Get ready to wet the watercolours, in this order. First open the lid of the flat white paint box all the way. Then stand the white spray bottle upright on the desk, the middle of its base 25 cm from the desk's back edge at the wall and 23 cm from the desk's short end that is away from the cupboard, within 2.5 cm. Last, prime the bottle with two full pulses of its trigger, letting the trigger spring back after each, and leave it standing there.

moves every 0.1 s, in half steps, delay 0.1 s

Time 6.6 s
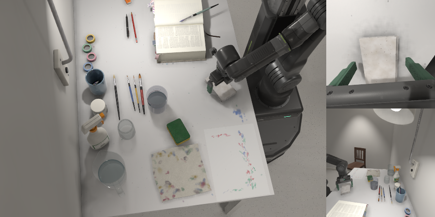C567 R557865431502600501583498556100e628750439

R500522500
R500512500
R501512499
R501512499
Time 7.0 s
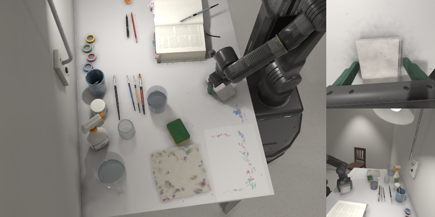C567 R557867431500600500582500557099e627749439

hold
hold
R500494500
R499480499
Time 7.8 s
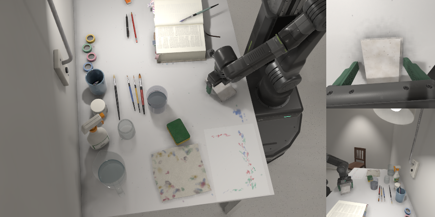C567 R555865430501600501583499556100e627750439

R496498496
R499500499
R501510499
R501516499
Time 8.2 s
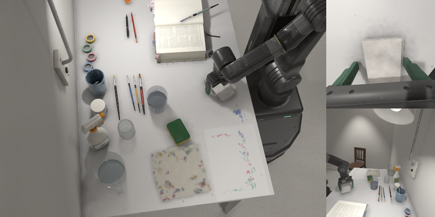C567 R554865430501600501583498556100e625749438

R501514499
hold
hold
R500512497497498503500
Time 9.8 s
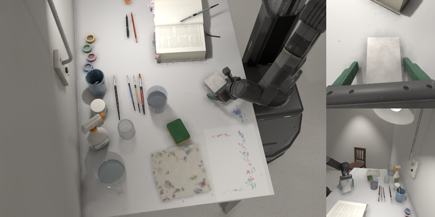C567 R554864427462578550576495565101e623750435

R498504493517490525500
R497506494509494517500
R497506497
hold
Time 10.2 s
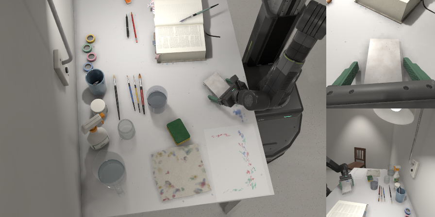C567 R554864426452568556573495568101e619750430

hold
R500482500487500499500
R501458501480504492500
R504462504476508485500
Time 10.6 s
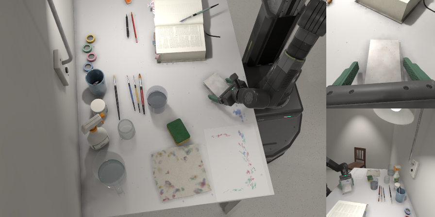C567 R554859427455573552574498567100e625750439

R504482501471508481500
R507490501471508478500
R507490501471510478500
R507490501471510478500
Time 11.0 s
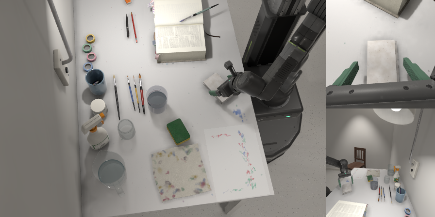C567 R555856427471589536578500562100e634750447

R507490501471510478500
R507488501473510476500
R506488500474508478500
R504494499484504488500
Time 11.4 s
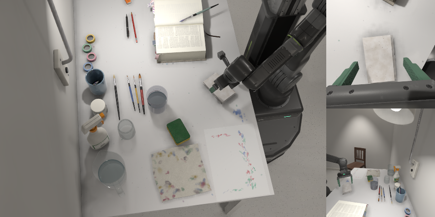C567 R557854428490598517582499557100e637751446

R501498499496502496500
hold
hold
R497514503491496494500
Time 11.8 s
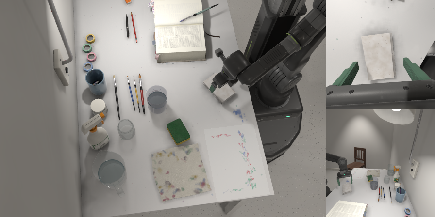C567 R557853427492598515583498556100e637750446

R492528506484492488500
R487532507483490486500
R489532506483492489500
R496534504490496493500
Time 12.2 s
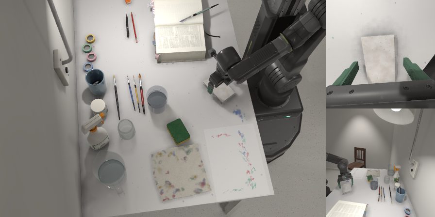C567 R555860429500600502579498562100e630750440

R500532500
R499520496
R494506494
R491500494
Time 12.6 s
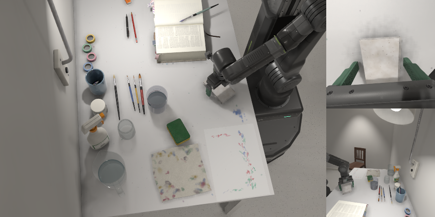C567 R554865428502600501578498562100e625750438

R493500493
hold
R499502499
R500508500
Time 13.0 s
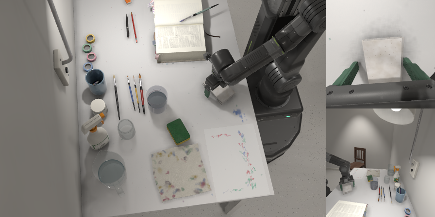C567 R552865428502600501578498562100e624750438

R501514499
R501514499
hold
hold
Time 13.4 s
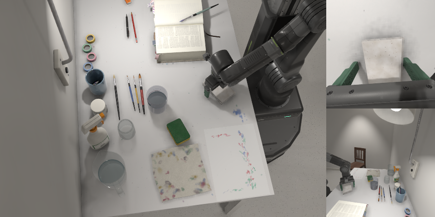C567 R552865428503600502578496562100e622749437

R500512497497496503500
R500512494499494504500
R500510494509494514500
R497508494519496524500
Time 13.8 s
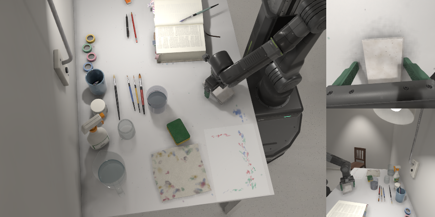C567 R552865427501600507576495564101e623750437

R497508494523496528500
R498508493525494529500
R497508492523494531500
R497508492522494529500
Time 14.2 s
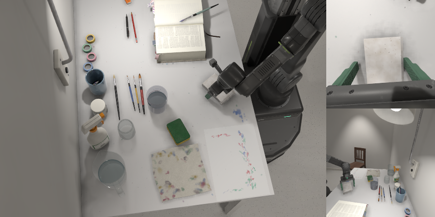C567 R552865426482595527575495566101e626750439

R498508493522492529500
R500508492522492529500
R500508492519490529500
R501506493519490529500
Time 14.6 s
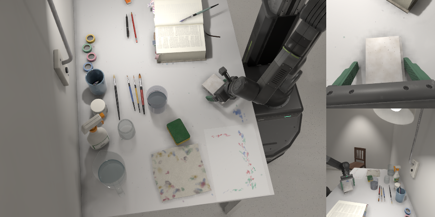C567 R552864425463582543571495570101e624750437

R501506493517488528500
R503506491515488525500
R500506494506492517500
hold
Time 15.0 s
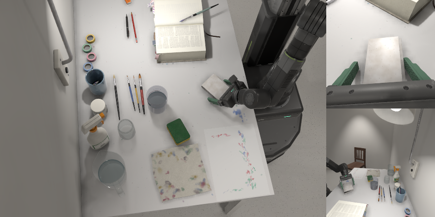C567 R553864424447568551566496575101e620750432

hold
R499504496499496504500
R498500493504494507500
R498496493506494508500
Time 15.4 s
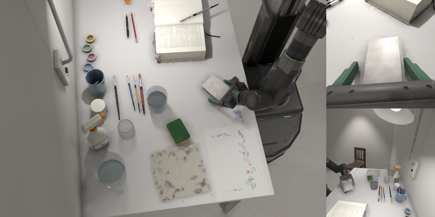C567 R553863424444565551565495576100e620750430

R497492494503496508500
R494488494492500514500
R491484494481504523500
R490482496476506527500
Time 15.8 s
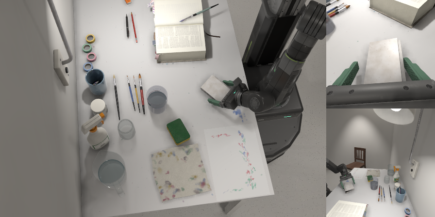C567 R551861422437561548565507576100e621750432

R491478497476508527500
R493472499475510523500
R494466500476510519500
R493464499482510516500
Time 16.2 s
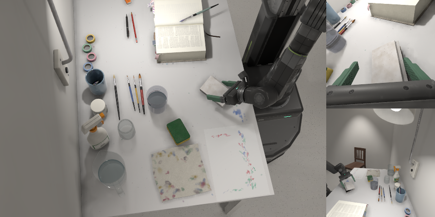C567 R550855422430558542566532568100e626750440

R489464495487508510500
R486468489497504500500
R484474485507502493500
R480482481514500483500
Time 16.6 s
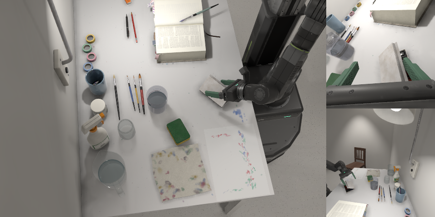C567 R547848420431558543569535564100e628750443

R477488478519498474500
R478494479521498473500
R481498482519500474500
R486500486518500478500
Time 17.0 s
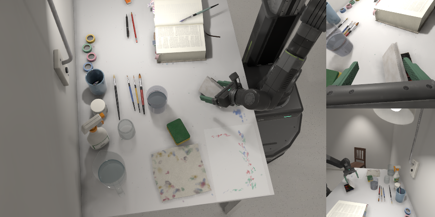C567 R542846416443564551573511568100e623750435

R490502487515500484500
R496502493508500491500
hold
hold
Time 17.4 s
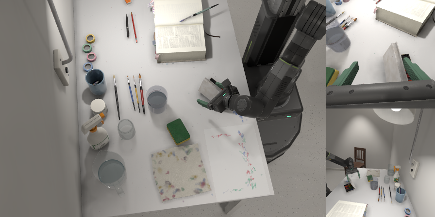C567 R540847414448564556573500568100e619750430

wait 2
R500498500500500500460
R500498500500500500460
R501500501500500500460
hold
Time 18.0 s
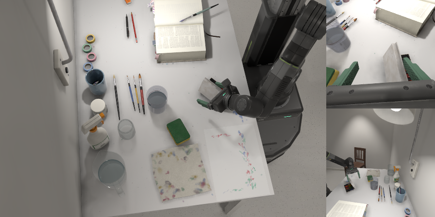C567 R540847414448564556573500568079e619750431

R500500500500500500469
hold
hold
hold
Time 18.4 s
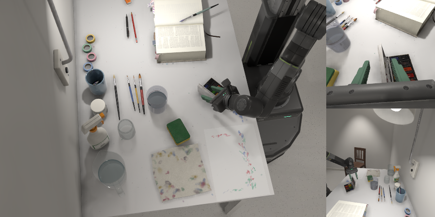C567 R540847414448564556573500568048e619750430

R493514496501500493500
R477540486507500481500
R469548481508502477500
R473536479505502477500
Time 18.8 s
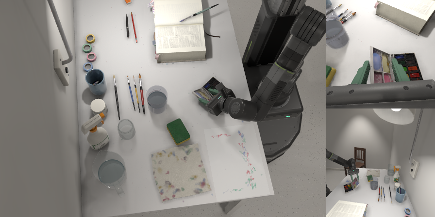C567 R536853412456568559573489568048e611752421

R490520490504500484500
R510510507
R516510512501500496500
R503520503501500493500
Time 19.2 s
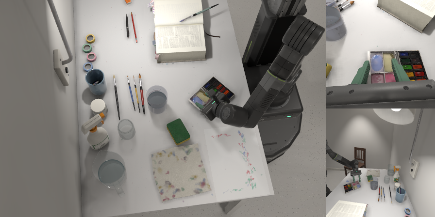C567 R536857412461570560572482567048e608753418

R494522494501500493522
hold
hold
hold
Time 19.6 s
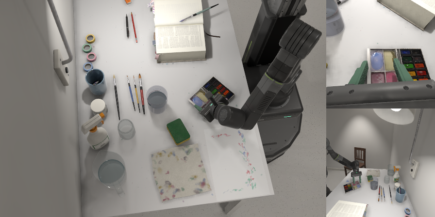C567 R535860411464571561571479567070e606754416

hold
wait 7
R503494500
R503484500e500486500
R501472501e497470497
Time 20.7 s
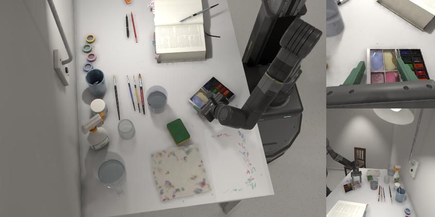C567 R535858411464571561571479567070e606752416

R500460500e497460497
R501450501e503456503
R503444500e507456507
R503450500e503458503
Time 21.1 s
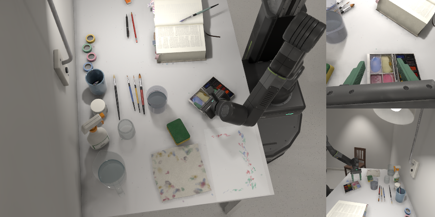C567 R535848411464571561571479567070e607743417

R500458500e499460499
R500460500e499460499
R501460501e499460499
R501458501e499458499
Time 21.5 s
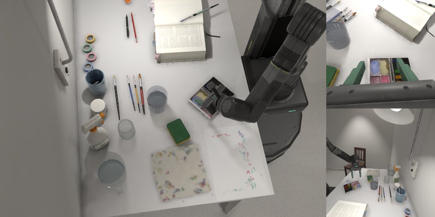C567 R535838411464571561571479567070e607734417

R501458501e499458499
R503460500e499460499
R503468500e496462493
R501482499e493474490
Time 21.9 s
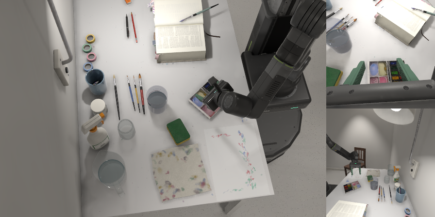C567 R535830411464571561571479567070e606725416

R500494500
hold
hold
hold
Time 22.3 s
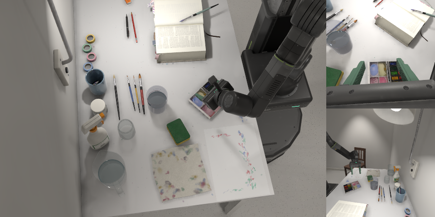C567 R535830411464571561571479567070e606723416

hold
R467494491495512511500
R432488479490522521500
R412488473486518523500
R406488473486508523500
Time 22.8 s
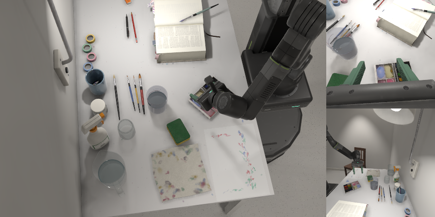C567 R525828408463570561579490560070e599726412

R400484471486496523500
R395482465485484521500
R392478462486476520500
R393474461489470520500
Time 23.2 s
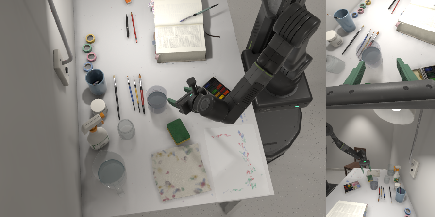C567 R502825401449569551576509564070e591729410

R396470461489468520500
R400468462490466519500
R409466462495464517500
R416464463497464517500
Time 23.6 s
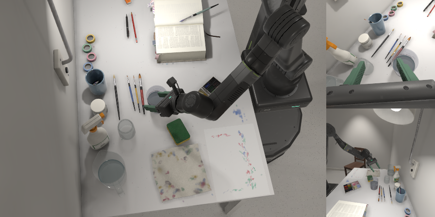C567 R479819392430564532557523579070e585731411

R422466463497464517500
R427466466499462516500
R433464469502462513500
R440466470504462513500
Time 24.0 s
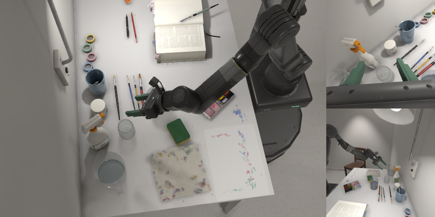C567 R462812385418556511532529590070e579733413

R446470470504462513500
R451472473506462511500
R457476478507462510500
R463478481509464508500
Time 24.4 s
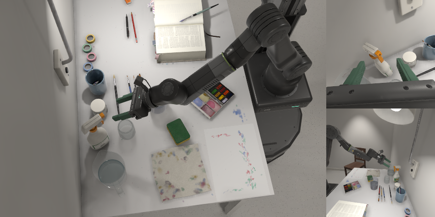C567 R449806379413549490504526596070e573735417

R469482484511464508500
R474486486513462507500
R479494493513464504500
R483496497514464503500
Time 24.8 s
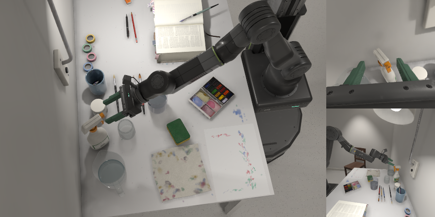C567 R442803376416547471477517596070e568737421

R487502502514464503500
R492508509516466501500
R497514514518466498500
R502516518517470497500
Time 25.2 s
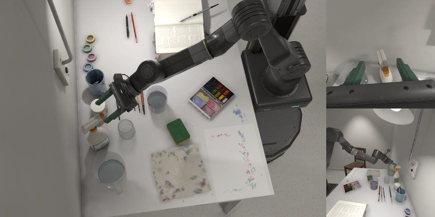C567 R439804377425550456452505588070e563740426

R503512514510482498500
hold
hold
hold
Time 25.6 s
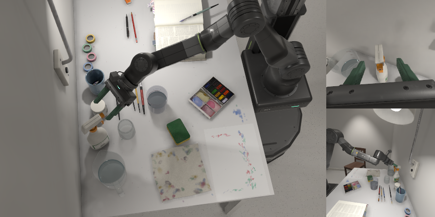C567 R439806379431554452443500582070e561740428

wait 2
R476520476500498500486
R453540457
R451544458
R463528470
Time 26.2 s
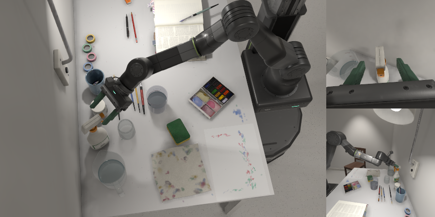C567 R432813373432555451442500581065e553748425

R468522475
R471522478
R483514486
hold
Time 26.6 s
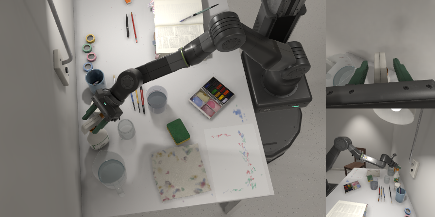C567 R425818368432554451442500581056e547754422

hold
R503498500500500500460
R501498499500500500460
R501498499500500500460
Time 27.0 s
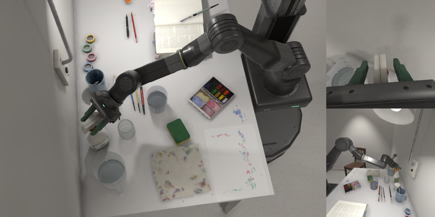C567 R425818368432554451442500581056e547754422

R503498500
R503498500500500500461
hold
hold
